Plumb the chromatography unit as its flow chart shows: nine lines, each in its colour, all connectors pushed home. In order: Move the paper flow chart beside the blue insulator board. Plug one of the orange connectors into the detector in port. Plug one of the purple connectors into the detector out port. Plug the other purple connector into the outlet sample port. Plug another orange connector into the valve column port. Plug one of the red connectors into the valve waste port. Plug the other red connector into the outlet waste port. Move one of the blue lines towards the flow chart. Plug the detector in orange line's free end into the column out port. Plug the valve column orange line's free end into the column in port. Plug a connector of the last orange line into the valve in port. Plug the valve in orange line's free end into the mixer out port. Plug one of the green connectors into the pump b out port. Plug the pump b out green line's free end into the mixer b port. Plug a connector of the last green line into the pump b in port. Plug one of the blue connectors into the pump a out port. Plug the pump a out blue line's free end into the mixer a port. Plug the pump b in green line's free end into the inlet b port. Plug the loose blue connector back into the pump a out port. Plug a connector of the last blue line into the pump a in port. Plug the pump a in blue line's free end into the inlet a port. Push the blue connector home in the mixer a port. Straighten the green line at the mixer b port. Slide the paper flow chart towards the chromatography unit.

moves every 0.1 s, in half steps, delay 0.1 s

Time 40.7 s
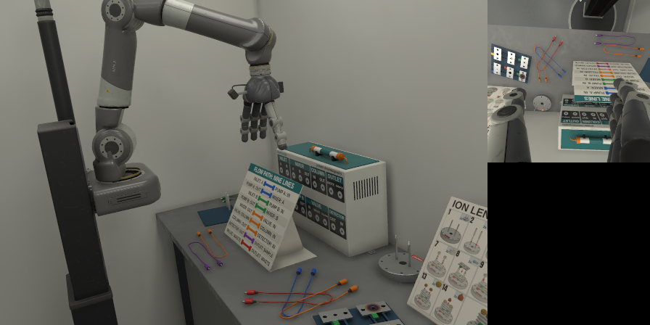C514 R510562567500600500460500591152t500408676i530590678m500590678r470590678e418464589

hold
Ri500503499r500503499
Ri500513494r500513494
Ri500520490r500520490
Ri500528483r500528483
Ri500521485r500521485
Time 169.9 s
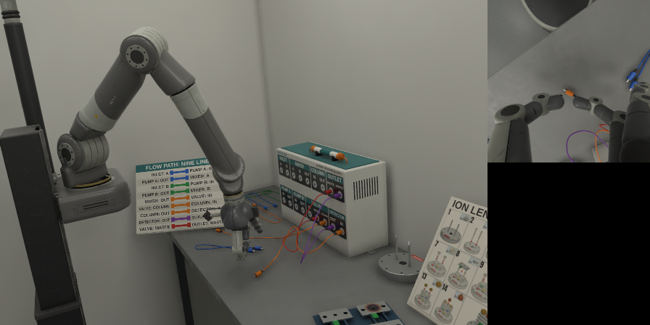C514 R484650566507600506526493596014t500480658i530618663m500517660r470625657e437493548

R467516469496584497500i500503497
R475514473496584497500
R486508479494584497500i500505496
R497504485494584497500
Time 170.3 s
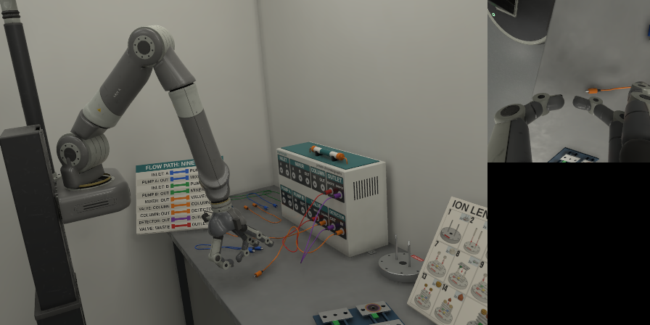C514 R477653559511599498579493561014t500480658i530616665m500517660r470625657e439490561

R511494494494584499500
R524482505494584501500i500505496
R539468520494584501500i500505496
R552454535494584501500
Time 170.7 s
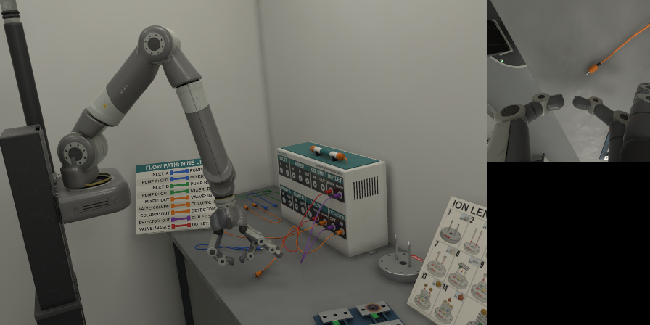C514 R480651558507599488600493500014t500480658i530622660m500517660r470625657e442490577

R559456544493578503500
R556474546495566503500
R546506537496548501500i500502498
R532538526498532502500
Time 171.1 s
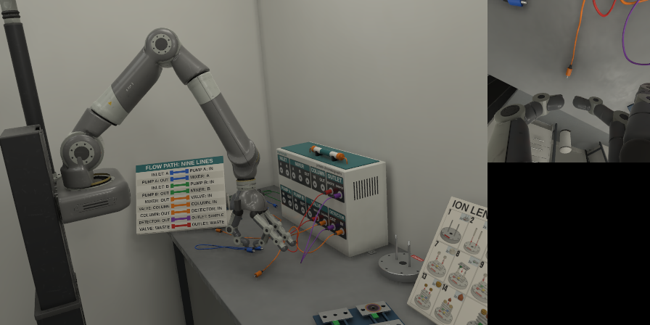C514 R492644567497598483584493447014t500480658i530623659m500517660r470625657e442492596

R519556518500518502500
R510560510500508500500
R504550503i500503497
R500532500500500498500
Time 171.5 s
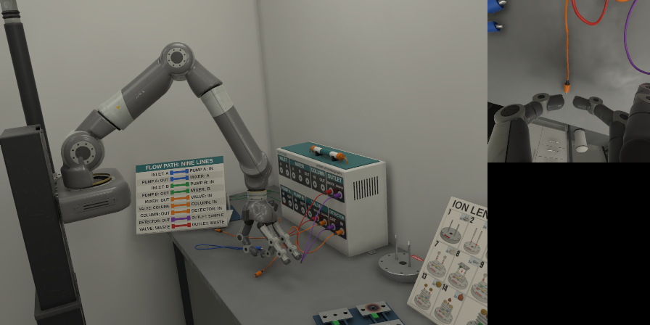C514 R496656571493598482577494436014t500480658i530623659m500517660r470625657e450503601

R500516500
hold
R500500500500500500500
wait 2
R502506500500502500500
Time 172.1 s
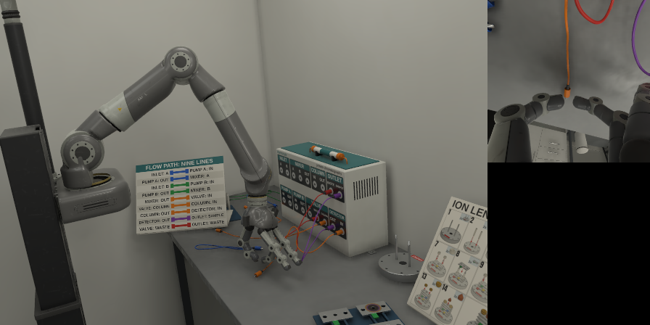C514 R496659571494598482577493436014t500480658i530622659m500517660r470625657e452507601

R506514501500504500500
R506524503500504500500
R504532503500504500500
R502532500
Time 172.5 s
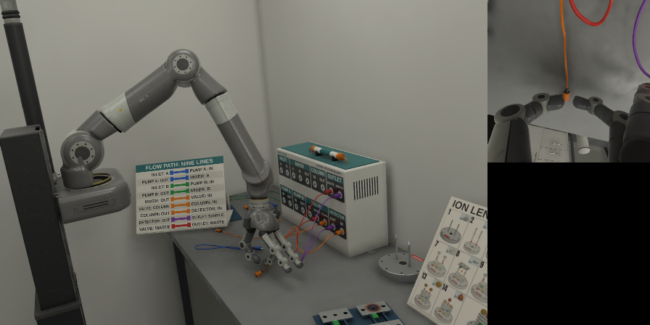C514 R497662571493598483575493434014t500480658i530622659m500517660r470625657e454509602

R502530500
R500524500
R500516500
R500506500
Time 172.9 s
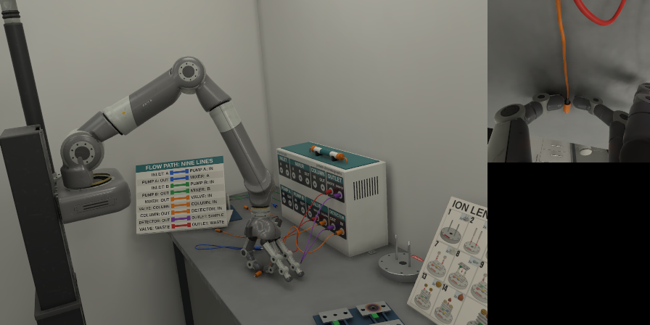C514 R497669571493598483574494433014t500480658i530622659m500517660r470625657e457515602

hold
hold
Rt500504500i500502498m500496500
Rm500495500
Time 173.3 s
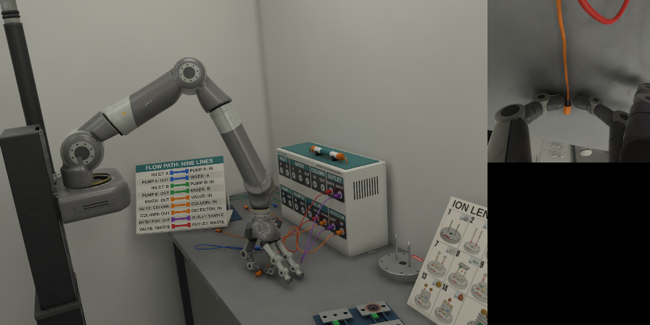C514 R497669571493598483574494433013t500481657i530622659m500517660r470625657e457515601

hold
Rt500503501i500503497m500495500
Rt500503501m500495500
Rt500503501m500495500
